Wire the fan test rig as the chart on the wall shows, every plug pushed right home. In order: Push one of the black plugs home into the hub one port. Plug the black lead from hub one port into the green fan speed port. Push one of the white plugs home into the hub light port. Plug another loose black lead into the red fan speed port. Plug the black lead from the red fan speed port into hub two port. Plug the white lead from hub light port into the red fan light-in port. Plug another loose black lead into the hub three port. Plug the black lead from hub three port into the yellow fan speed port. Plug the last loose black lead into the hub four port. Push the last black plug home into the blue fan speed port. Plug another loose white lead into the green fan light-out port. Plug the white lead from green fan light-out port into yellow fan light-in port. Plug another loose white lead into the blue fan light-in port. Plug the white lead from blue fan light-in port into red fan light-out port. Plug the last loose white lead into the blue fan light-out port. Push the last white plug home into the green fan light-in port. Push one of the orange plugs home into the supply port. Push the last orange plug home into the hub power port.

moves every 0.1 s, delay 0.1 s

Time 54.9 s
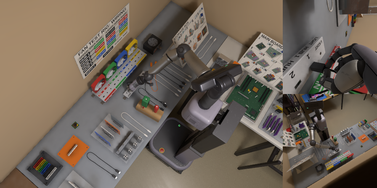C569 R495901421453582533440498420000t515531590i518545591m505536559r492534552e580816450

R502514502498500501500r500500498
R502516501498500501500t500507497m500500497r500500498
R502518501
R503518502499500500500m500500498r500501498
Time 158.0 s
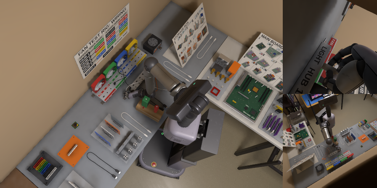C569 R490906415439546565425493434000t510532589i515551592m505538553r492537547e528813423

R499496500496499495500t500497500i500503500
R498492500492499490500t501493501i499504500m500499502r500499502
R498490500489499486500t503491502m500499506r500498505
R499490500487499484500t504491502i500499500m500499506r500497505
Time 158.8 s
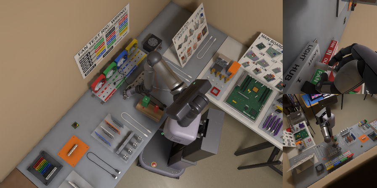C569 R489902414453572551424497435012t516521591i515554592m505536561r492534554e531798423

R499494499491499489500t499502500
R500496500495500494500t499504500m500500501
R500499500t499504499
Rt499504499i500495500
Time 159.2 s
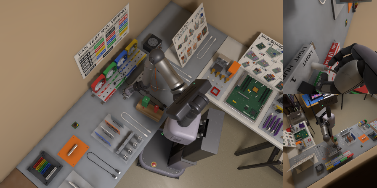C569 R489901414462582543425500434010t515523591i515554592m505536562r492534555e534791423

Rt499504500
Ri501495500
Rt500503500i501496500
hold
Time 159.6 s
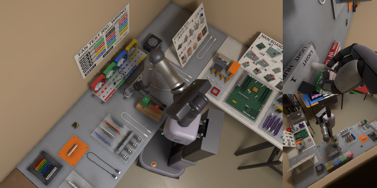C569 R489901414462582543425500434003t514527591i515549592m505536562r492534555e534791423

Rt500502500
Rt500503500
Rt500499499i500498499
Rt500502498i500495498m500500499
R501502499500500501500t501505497i501492496m500500498r500500498
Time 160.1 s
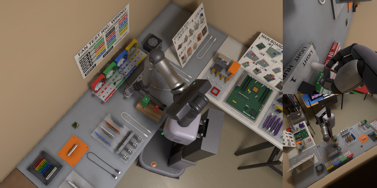C569 R489901414462582543425500434000t514529590i516547592m505536562r492534555e534791423

R501505499499500501500t501508496i502491495m500500497
R501507499498500502500t500502501i500502500m500501501r500500501
R502510500i499503501m500501503
R502512500498500501500
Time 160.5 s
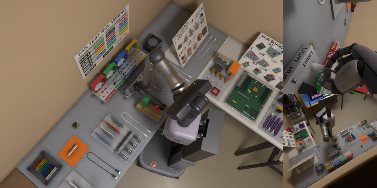C569 R489901414460581542425497434000t515531590i517545590m505536560r492534554e535792424

R501513500498500501500t501501500i499499501m500500501e504515508
R501513500t502503499i501496500m500500498r500500498e502514506
Rt502505498i501494499
R501509500502500496500t501503499i500497500
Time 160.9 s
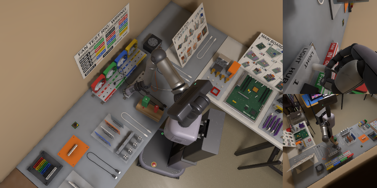C569 R489902414458581541425494434000t513531589i516546589m506537561r492534555e536795426

R500505500503500494500t501499501i499503502m500500501r500500501
R500500500504500495500t501496502i499506503
R500497500i499507503m500500502r500500502
R500496500t501495502i498508503
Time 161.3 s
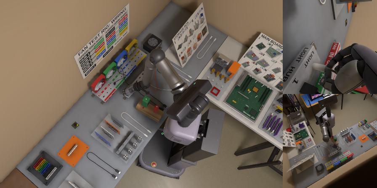C569 R489902414462582543425499434000t514529589i516547589m506537561r492534555e535793424

Rt501498501i499507503m499500502
R500497499500500500500i499501500
Ri500499500
hold
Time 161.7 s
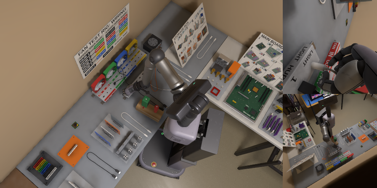C569 R489901414462582543425500434007t515526591i515554592m505537563r492534556e535792424

R500500499m500500501
hold
R501498498
R504491495
R509481491499499498500t500498500i500502500
R515469488494498494500m500500499
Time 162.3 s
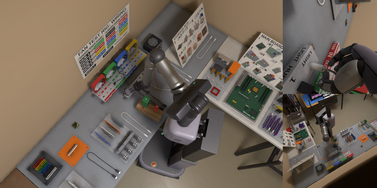C569 R490900414462582543425500434006t515526591i515553592m505537563r492534556e535791424

R521461487488497490500t499496500i499504500
R528461490483497491500e567472523
R533466494481496495500
R537472496481496502500i500500499e598509536
